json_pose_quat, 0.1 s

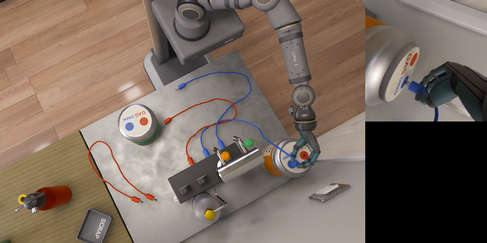R 703 40 243, 47 -77 -44, 86 50 4, 12, tips 13 25 104, 18 52 105, 3 47 105. Base. Camera 553 -296 1146, -15 8 -99, 46 89 0
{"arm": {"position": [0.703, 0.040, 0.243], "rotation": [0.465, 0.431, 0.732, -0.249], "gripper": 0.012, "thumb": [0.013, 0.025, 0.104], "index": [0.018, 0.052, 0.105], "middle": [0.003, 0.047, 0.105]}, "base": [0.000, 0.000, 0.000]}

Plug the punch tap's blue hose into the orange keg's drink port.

{"arm": {"position": [0.704, 0.040, 0.237], "rotation": [0.465, 0.430, 0.732, -0.250], "gripper": 0.000, "thumb": [0.013, 0.036, 0.101], "index": [0.017, 0.044, 0.103], "middle": [0.003, 0.044, 0.104]}}
